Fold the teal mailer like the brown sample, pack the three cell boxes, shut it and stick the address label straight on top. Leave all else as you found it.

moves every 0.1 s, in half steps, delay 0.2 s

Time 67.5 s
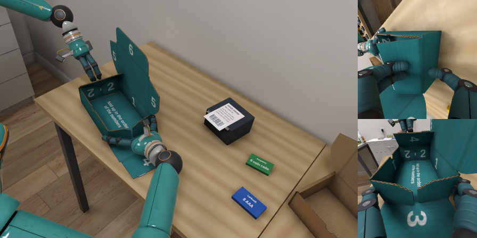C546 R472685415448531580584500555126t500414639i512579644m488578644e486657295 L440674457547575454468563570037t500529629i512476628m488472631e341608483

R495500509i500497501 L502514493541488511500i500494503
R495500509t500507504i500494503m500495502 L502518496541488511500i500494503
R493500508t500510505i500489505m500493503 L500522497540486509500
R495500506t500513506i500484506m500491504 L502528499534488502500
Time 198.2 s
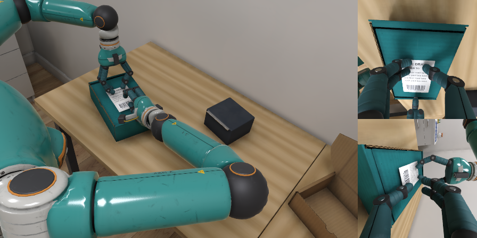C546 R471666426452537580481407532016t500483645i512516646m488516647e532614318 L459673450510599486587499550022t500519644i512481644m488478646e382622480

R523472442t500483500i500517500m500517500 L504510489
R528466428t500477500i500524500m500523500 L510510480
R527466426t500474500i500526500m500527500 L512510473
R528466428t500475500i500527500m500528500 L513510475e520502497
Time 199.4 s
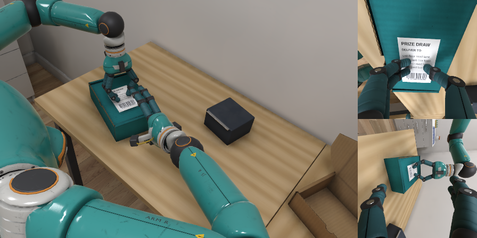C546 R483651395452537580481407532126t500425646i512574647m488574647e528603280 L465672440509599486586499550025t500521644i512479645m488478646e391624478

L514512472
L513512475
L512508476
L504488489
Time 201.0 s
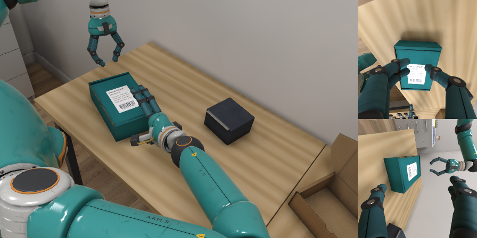C546 R483651395452537580481407532126t500425646i512574647m488574647e528603280 L449654466509598485587500550030t500524645i512477647m488477646e373612480

L491496517
hold
hold
hold
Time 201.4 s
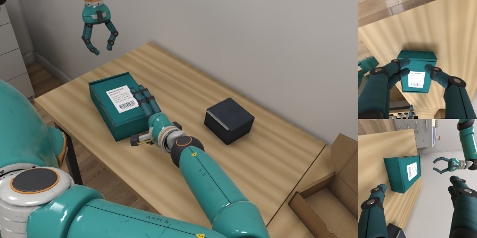C546 R483651395452537580481407532126t500425646i512574647m488574647e528603280 L444651475509598485587500550030t500524645i512477647m488477646e366609479

hold
hold
L502502499
hold
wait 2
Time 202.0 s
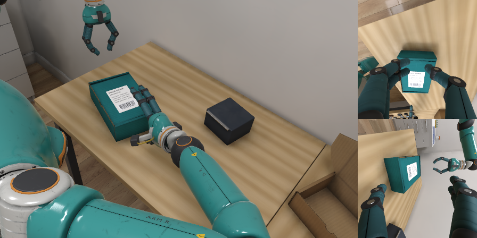C546 R483651395452537580481407532126t500425646i512574647m488574647e528603280 L445651474509598485587500550030t500524645i512477647m488477646e367609479

L484492512t500509500i500491500m500492500
L467482526t500517500i500483500m500483500
L459478532t500524500i500477500m500477500
L462480532t500526500i500474500m500474500
L463480531t500526500i500475500m500473500
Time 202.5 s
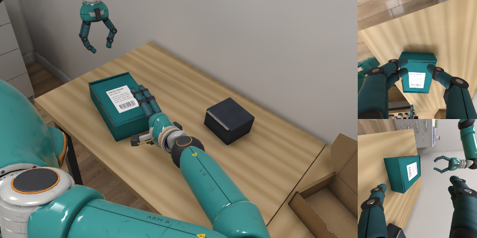C546 R483651395452537580481407532126t500425646i512574647m488574647e528603280 L441649477509598485587500550045t500532646i512469647m488470647e364607478

R500500500 L463480531t500527499i500473499m500473499
L462480532t500519499m500482499
L463482531t500509500m500490499
L476488518i500496500
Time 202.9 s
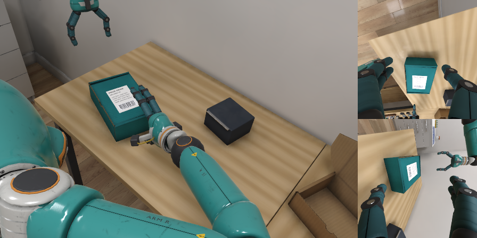C546 R483651395452537580481407532126t500425646i512574647m488574647e528603280 L433645484509598485587500550111t500565646i512437648m488436647e357603476

Lt500501500
hold
hold
hold
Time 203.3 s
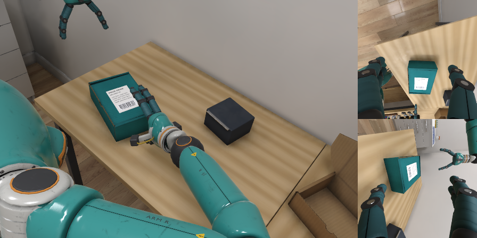C546 R483651395452537580481407532126t500425646i512574647m488574647e528603280 L428642488509598485587500550126t500575646i512426647m488426646e353600475

hold
hold
hold
hold
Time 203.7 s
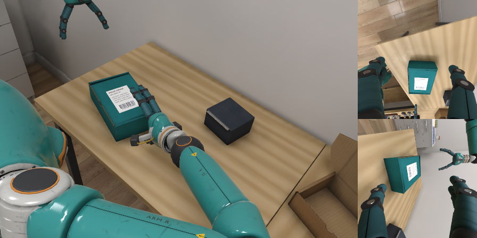C546 R483651395452537580481407532126t500425646i512574647m488574647e528603280 L428642488509598485587500550126t500576645i512426647m488426646e353600475

hold
hold
hold
hold
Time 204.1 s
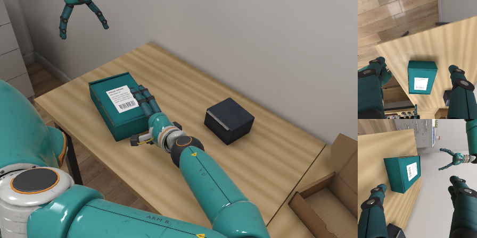C546 R483651395452537580481407532126t500425646i512574647m488574647e528603280 L428642488509598485587500550126t500576645i512426647m488426646e353600475

done
